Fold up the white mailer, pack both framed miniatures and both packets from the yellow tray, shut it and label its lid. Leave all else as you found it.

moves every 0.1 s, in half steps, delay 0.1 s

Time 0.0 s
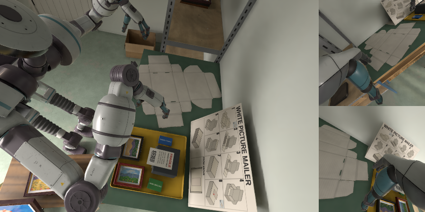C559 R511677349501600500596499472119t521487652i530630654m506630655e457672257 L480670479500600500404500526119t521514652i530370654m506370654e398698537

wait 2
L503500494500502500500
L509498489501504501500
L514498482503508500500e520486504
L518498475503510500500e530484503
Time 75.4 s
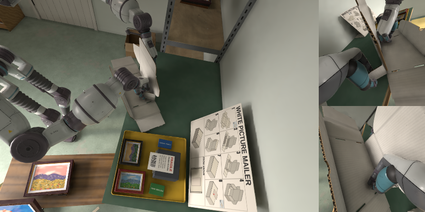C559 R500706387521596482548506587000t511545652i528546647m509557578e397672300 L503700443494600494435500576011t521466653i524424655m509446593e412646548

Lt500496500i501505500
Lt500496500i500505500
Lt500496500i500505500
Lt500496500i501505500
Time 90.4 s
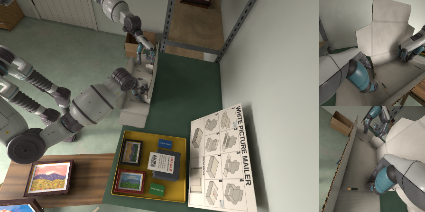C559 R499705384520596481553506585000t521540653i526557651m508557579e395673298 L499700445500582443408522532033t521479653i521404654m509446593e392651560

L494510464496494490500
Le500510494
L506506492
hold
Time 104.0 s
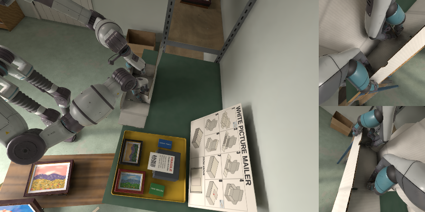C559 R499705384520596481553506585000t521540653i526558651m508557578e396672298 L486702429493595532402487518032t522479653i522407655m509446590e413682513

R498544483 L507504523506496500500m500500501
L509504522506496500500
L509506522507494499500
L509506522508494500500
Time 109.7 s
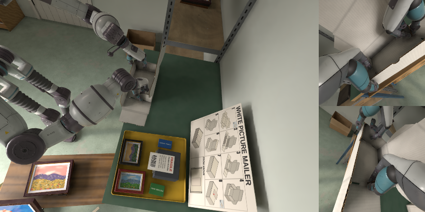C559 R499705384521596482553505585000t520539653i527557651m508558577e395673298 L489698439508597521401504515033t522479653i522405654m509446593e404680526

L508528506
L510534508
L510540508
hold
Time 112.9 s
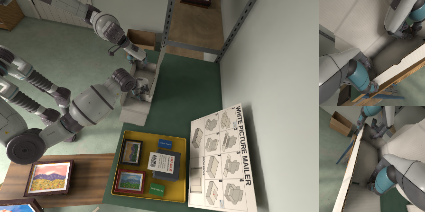C559 R499705384521596482553505585000t520539653i527557651m508557577e395673298 L490697439508597521401505515033t521480653i522408655m509446593e405681526

L511514506t500496500e500496506
L510522508i496495500
L508528506i496495500
L510534508t501496500i496495500
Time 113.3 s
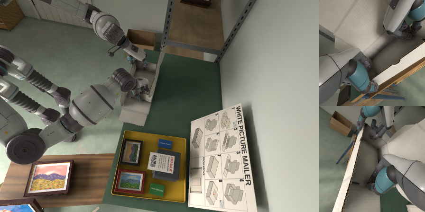C559 R499705384521596482553505585000t520539653i527557651m508558577e395672298 L490698439509597521401506516033t521479653i521406655m509446593e404680526

L510536508
L508542509
L508544509i496495500m499500500
Lm499500500
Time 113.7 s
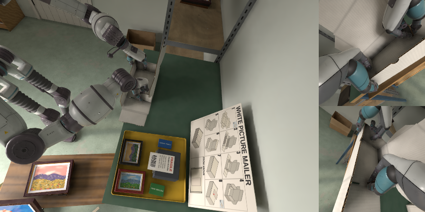C559 R499705384521596482553504585000t520539653i526557651m508558577e396672298 L490699439512597521402508516033t521479653i521406655m509445593e403681527

Li496495500
hold
hold
L510532508t502497500
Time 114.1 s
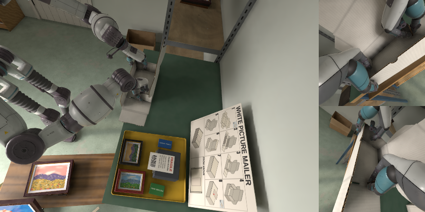C559 R499705384521596482553504585000t520539653i526557651m508558577e396673298 L490699438513597522402509516034t521478653i521404655m508445593e403681527

L511524506i497498499
L511514503
L510504502497498508500i497500499
L510496499m501500501
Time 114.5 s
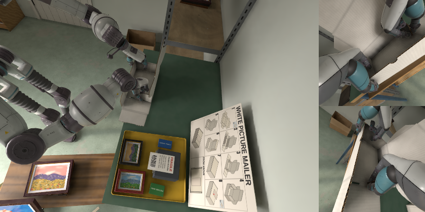C559 R499705384521596482553505585000t520539653i527557651m508558577e396673298 L490699438511597523402508516034t522478653i521402654m508446593e404681526

L509488498i498502500
L509488495t500498500
L512496492i498503500
L515502492t499498500
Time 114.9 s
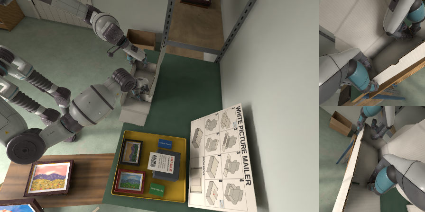C559 R499705384521596482553505585000t520539653i527557651m508557577e395673298 L490696438509597522401506515034t522479653i521403655m509446593e405681525

L514504495i498502500
L513506496
hold
hold
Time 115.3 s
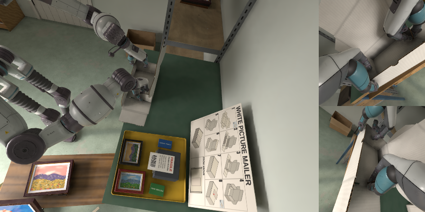C559 R499705384521596482553505585000t520539653i527557651m508557577e395673298 L491696437509597521401506515033t521479654i521407655m509446593e406681524

Li498499499
hold
L510514496507500507500i498498499m500500499
L512526495518500516500
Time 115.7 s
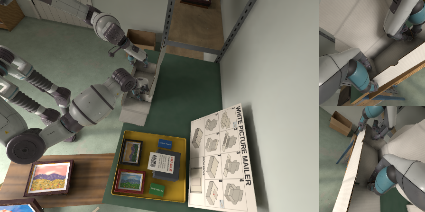C559 R499705384521596482553505585000t520539653i527557651m508557577e395673298 L491696437509597522401505515033t521479654i521406654m509446593e406681524

L512534495522500521500
L511534498520500519500t500497499
L511524503516500515500
L511516509511500509500
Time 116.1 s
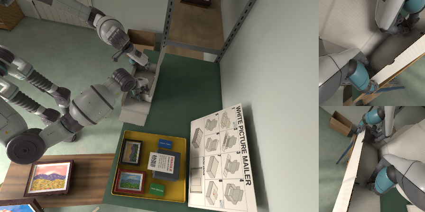C559 R499705384521596481553505585000t520539653i527557651m508557577e395673298 L491701437496593535402490515033t521479653i521405654m509446593e413679517

L511512512507500505500t500497500i497500501m499500501
L512512513i498500501
L511508512
L509506513499498499500
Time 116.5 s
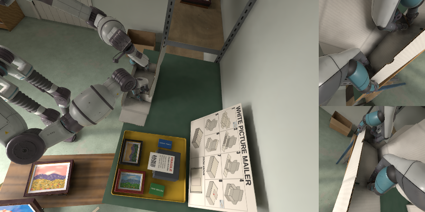C559 R499705384521596482553505585000t520539653i526557651m508558577e395673298 L491700438496592538402489517033t522479653i522406655m508446593e414678517

L508496512493496493500t499496500e489496521
L507486510488496487500
L507482513482494484500m501499500
L505488514475494482500i498499499
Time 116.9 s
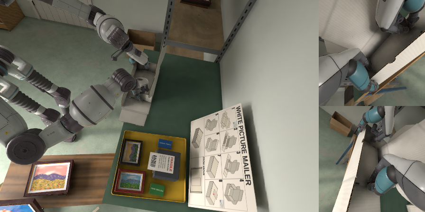C559 R499705384521596482553504585000t520539653i527557651m508557577e395673298 L491698438502595533402496517032t522478653i521405655m508446593e412678520

L507498513479496486500
Li497499499
L510504508t499498499
Lm500501500
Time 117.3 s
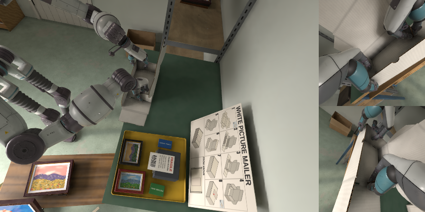C559 R499705384521596482553504585000t520539653i527557651m508557577e395673298 L491697439508597521402505517032t522478653i522405655m509445593e405680526

Li496499499
L510510508t499499500i496499500
L510518508m500500499
L510524508
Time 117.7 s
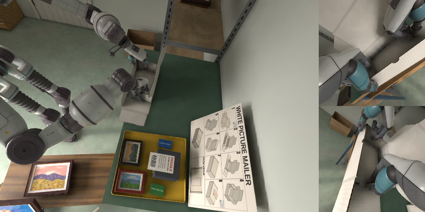C559 R499705384521596482553504585000t520539653i527557651m508557577e395673298 L491698439508597521402505517032t521478653i521405654m509446593e405680526

L508528506
L508534506
L508542506t501499500
L508544506
